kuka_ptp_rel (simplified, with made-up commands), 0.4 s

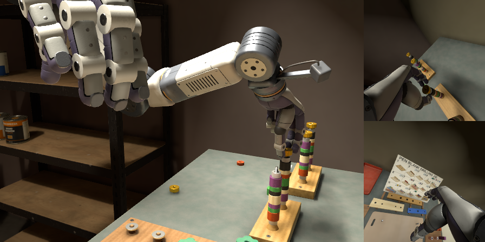R joints 79 6 -67 80 -140 94 -118, 634 53 355, 0 0 -100, 100 0 0, 96, tips 15 -12 123, 21 106 124, 4 106 125, -13 107 122, -28 104 102. L joints 28 30 0 81 -10 -105 78, 538 540 154, 1 0 -100, 9 -100 0, 30, tips 15 -24 124, 24 -69 125, 6 -69 125, -10 -40 66, -22 -39 59. Torso joints 854. Camera 870 -72 387, -70 67 -25, 69 72 0

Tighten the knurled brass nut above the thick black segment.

R: PTP_REL {A1 -0.02, A2 0.03, A3 0.02, A4 -0.08, A5 0.02, A6 -0.08, A7 -0.07}
L: PTP_REL {A1 0.26, A2 -0.13, A3 -0.04, A4 -0.40, A5 -0.25, A6 -0.03, A7 0.12}
L: GRIP(14.3)
L: SET_thumb({thumb_x 0.2, thumb_y -3.1, thumb_z 0.1})
L: SET_index({index_x 0.0, index_y 7.0, index_z 0.1})
L: SET_middle({middle_x 0.0, middle_y 4.6, middle_z 0.1})
